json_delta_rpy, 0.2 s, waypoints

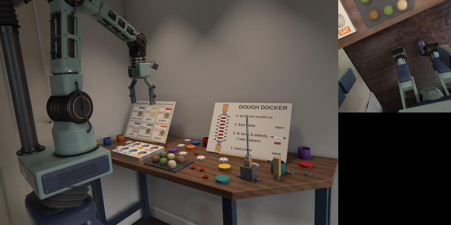R 389 103 339, 0 0 -100, 0 -100 0, 138. Base. Camera -231 -788 472, 65 74 -17, 74 -66 -8

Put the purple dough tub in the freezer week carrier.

{"arm": {"position": {"x": 0.1, "y": 0.1, "z": -0.1}}, "base": {"forward": 16.5, "left": -39.2, "turn_left": 0.0}}
